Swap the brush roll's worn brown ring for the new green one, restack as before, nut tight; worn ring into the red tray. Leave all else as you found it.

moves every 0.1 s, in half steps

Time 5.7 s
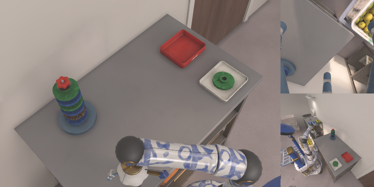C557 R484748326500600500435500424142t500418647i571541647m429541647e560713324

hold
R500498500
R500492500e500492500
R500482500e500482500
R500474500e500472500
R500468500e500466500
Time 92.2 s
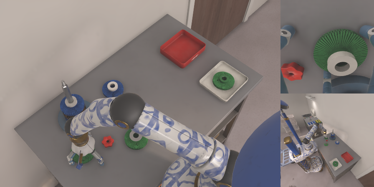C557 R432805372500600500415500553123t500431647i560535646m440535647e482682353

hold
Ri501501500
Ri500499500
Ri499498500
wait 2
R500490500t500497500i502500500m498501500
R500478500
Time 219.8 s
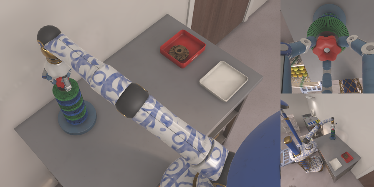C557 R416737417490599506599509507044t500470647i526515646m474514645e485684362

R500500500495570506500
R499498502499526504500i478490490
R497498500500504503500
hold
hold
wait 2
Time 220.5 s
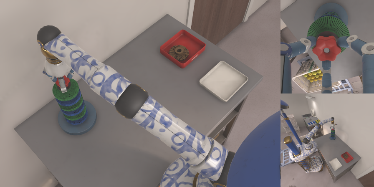C557 R416737417490599506597511476044t500470647i525515646m474514645e484684362

Rt500511496i489494496m510494497
R500498500502496501500t500500501i499500500m501500500
Rt500499500i501500500m499500500
R499500502502496501500t500499500i501501500m499501500
R499500502502494501500t500499499i501501500m499501500
R499500502502486501500t500498499i502501500m498501500
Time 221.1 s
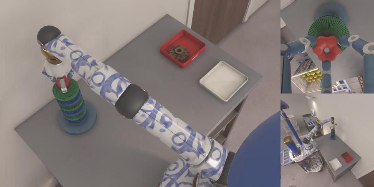C557 R416737417490599507597511480049t500467648i527516646m472515645e484684362

R500500500505450496500t500491499i507504500m493505501
R500500500510408493500t500493499i508504500m492506501
R500498500510386493500i505503500m495505501
R500498500510382493500i502501500m499501500
R502498501513384492500t500501500m501500500
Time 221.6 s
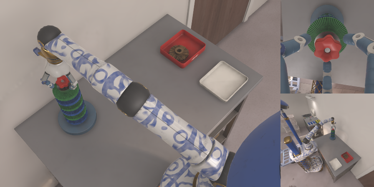C557 R416737418490599507583505556065t500460646i534520646m465520646e485683363

R500500500513384492500
R500500497512384491500
R500500500512382491500
R502500501512382491500
R500498500512382491500
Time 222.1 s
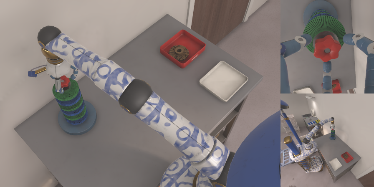C557 R416737418489599507500493600063t500461647i534520646m466520646e487682364

R500498500512384491500
R500500500512384491500
R500500500512384491500
R500500500512384491500
R502500501512384491500
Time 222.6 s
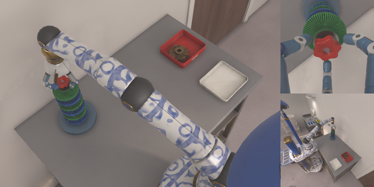C557 R416737418490599507408488536063t500461647i534520646m466520646e488682366

R500498500512382491500
R500498500513382492500
R500500500513384492500
R501500498512384491500
R501500498512384491500
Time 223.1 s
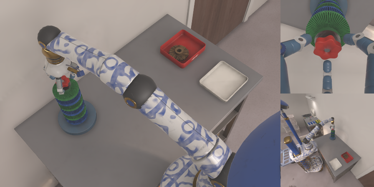C557 R416737418489599507418495442063t500461647i534520646m466520646e490682368

R502500501512384491500
R502498501512382491500
R500500500513382492500
R500500500513390492500
R500498500508430496500
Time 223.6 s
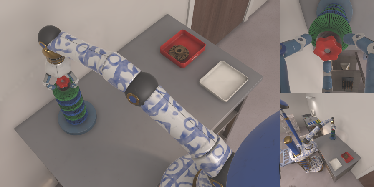C557 R416737418489599507521509403063t500461647i534520646m466520646e491682370

hold
R500500500
hold
Rt500503500i498499500m502499500
Rt500505500i496497500m504498500
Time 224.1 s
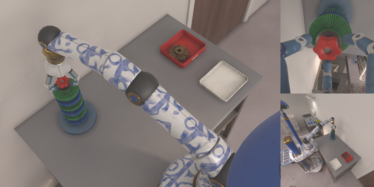C557 R416737417489599507532510406061t500462647i534520646m466520646e491682370

Rt500505500
Rt500505500i496498500m504498500
Rt500505500i496498500m504498500
Rt500505500i496498500m504498500
Rt500505500i496498500m504498500
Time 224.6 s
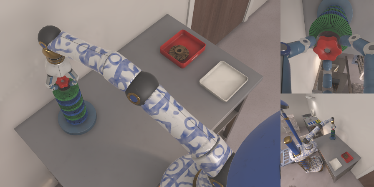C557 R416737418489599507532510406048t500469647i528517647m472516646e491682370

Rt500499500i500500501m504497500
Rt500503499i497498499m503498499
Rt500511496i488493495m511493496
Rt500518494i480488491m518489492
Rt500519493i478487490m521488491
R500498500500508500500m521488491
R500498500496548502500
R501500498491592506500m520488491
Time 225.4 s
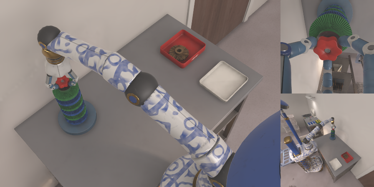C557 R416737418490599507518509402044t500471646i527515646m475516646e491682370

R501500498488614509500
R501498498487618511500
R501500498487618511500
R500500497486618509500e491498488
R498498499486620509500m520486490
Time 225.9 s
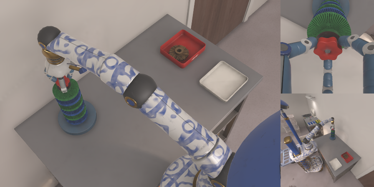C557 R416737418490599507422497437044t500472646i527515646m474517647e489681368

R498498499487618511500
R498498499489618512500t500516494i477489490m520485489
R498498499488618513500
R497498500488618513500
R497498500487618511500
